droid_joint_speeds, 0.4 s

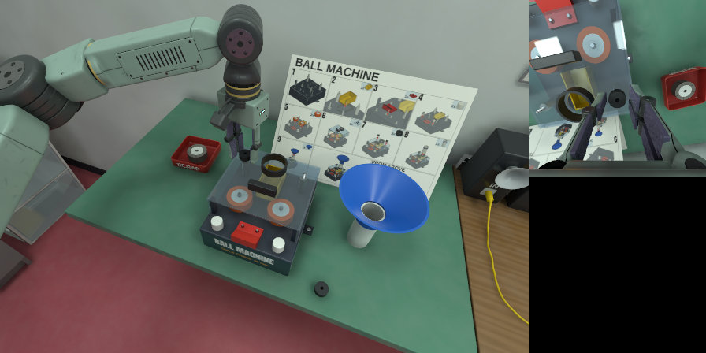R joints 5 108 78 85 72 103 123, 571 -411 147, 0 0 -100, 60 80 0, 36. Torso joints 544. Base. Camera 131 -409 556, 66 -7 -75, -8 -100 3

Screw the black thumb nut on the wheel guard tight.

[-0.04, 0.21, 0.22, 0.00, -0.22, -0.20, -2.09, 0.70, 0.002, 0.000, 0.000, 0.000]
